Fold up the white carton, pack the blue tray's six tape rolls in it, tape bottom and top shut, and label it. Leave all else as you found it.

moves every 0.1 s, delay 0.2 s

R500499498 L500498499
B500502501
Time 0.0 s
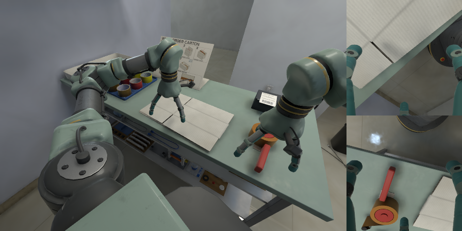C542 R568586311500600500434500575142t500418647i571541647m429541647e605536251 L497594367500600500566500425142t500582647i571459647m429459647e430554355 E548542

B500509503
L499499499 B500518505
B500528508
B499536510
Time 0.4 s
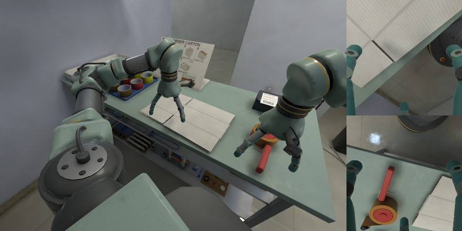C542 R568586311500600500434500575142t500418647i571541647m429541647e604536253 L496593368500600500566500425142t500582647i571459647m429459647e429554357 E548542

B499544513
B499550515
R499498499 B499555516
B498560517
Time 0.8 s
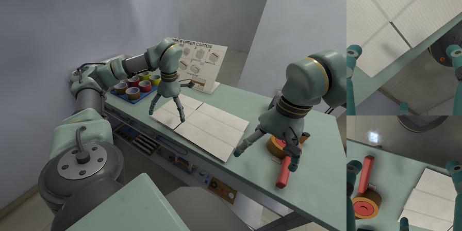C542 R568586311500600500434500575142t500418647i571541647m429541647e606536249 L496594367500600500566500425142t500582647i571459647m429459647e432554354 E548542

B498563518
B498564519
B498564519
B498563519
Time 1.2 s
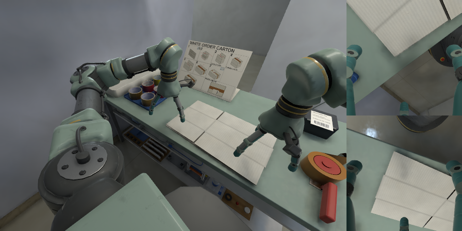C542 R568586311500600499434500575142t500418647i571541647m429541647e607536249 L496594367500600500566500425142t500582647i571459647m429459647e433554353 E548542

B499560518
B499556516
B499550514
B499544513
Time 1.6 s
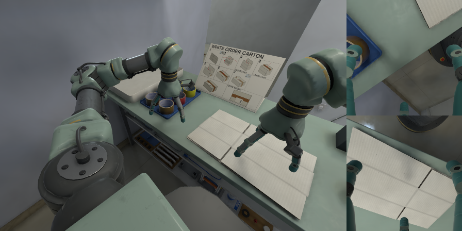C542 R568586311500600499434500575142t500418647i571541647m429541647e607536248 L497594367500600500566500425142t500582647i571459647m429459647e433554353 E548542

B500536511
B500528508
B500518505
B499509503
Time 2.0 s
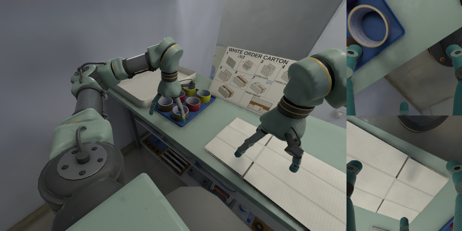C542 R569586310500600499434501575142t500418647i571541647m429541647e606536250 L497594366500600500566499424142t500582647i571459647m429459647e431554354 E548542

hold
hold
hold
hold
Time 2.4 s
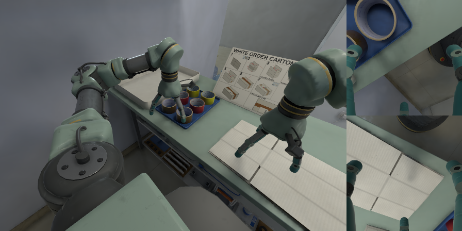C542 R569586310500600500434500575142t500418647i571541647m429541647e606536251 L497594367500600500566500424142t500582647i571459647m429459647e431554355 E548542

hold
hold
hold
hold
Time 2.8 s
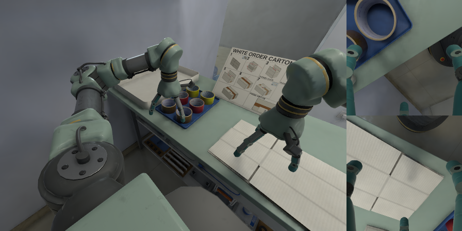C542 R568586311500600499434500575142t500418647i571541647m429541647e605536251 L497594367500600500566500425142t500582647i571459647m429459647e430554355 E548542

hold
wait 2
E496500
E477502
E446505
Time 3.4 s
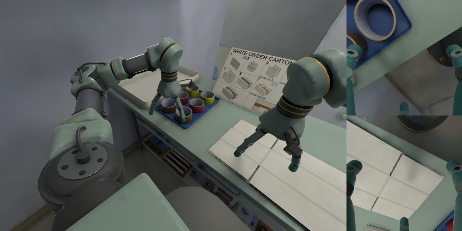C542 R568586311500600500434500575142t500418647i571541647m429541647e605536251 L497594367500600500566500425142t500582647i571459647m429459647e430554355 E548542

E411508
E383510
E368511
E371511
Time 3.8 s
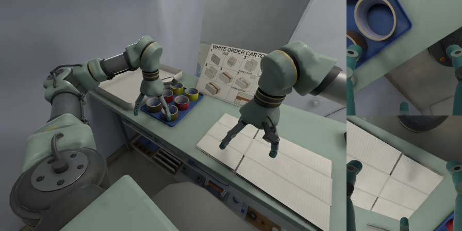C543 R553586322500600500422500563142t500418647i571541647m429541647e599535269 L473594365500600500577500437142t500582647i571459647m429459647e410554342 E539542

E390510
E424507
hold
hold
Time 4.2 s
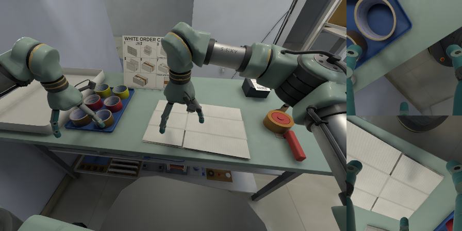C545 R499585336500600500401500515142t500418647i571541647m429541647e566534315 L408593333500600500599500485142t500582647i571459647m429459647e365553281 E508545

hold
hold
hold
hold
